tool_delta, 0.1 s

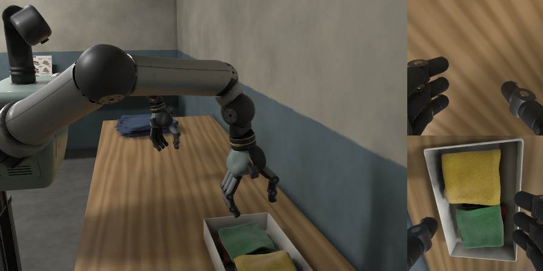R 118 421 834, 18 98 4, -97 19 -18, 79, tips 0 -49 145, 23 48 147, 0 48 146, -23 48 147. L -139 475 1434, 24 97 4, 80 -17 -57, 55, tips 0 37 145, 23 -35 146, 0 -36 146, -23 -36 147. Base. Camera 674, 0 29 96, 100 0 0

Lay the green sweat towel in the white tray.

R519499497501501500501t500500500i500500500m500500500r500500500 L500500500500500500501t500501500i500500500m500500500r500500500 B500500500
